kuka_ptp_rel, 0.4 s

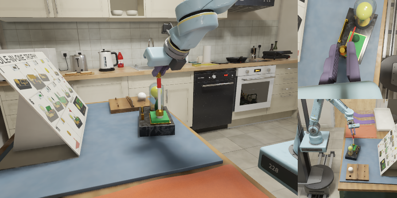R joints 0 12 -15 119 -75 50 -86, 477 -219 204, 19 -70 -69, -97 -25 -1, 14. Torso joints 493. Base. Camera 669 316 279, -26 -93 -27, -96 28 -4

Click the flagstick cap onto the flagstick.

PTP_REL {A1 0.00, A2 0.30, A3 -0.03, A4 0.20, A5 -0.28, A6 -0.33, A7 0.68}
GRIP(0.0)
